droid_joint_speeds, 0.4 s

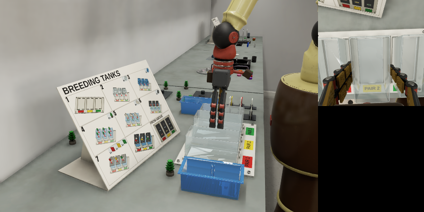R joints -41 9 37 104 -1 30 42, 393 315 91, 2 0 -100, 0 -100 0, 85. Torso joints 277. Base. Camera 299 1265 479, 29 -89 -34, -95 -31 -1

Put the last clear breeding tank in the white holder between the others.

[0.00, 0.04, 0.02, -0.02, 0.00, -0.04, 0.00, 0.41, 0.000, 0.000, 0.000, 0.000]
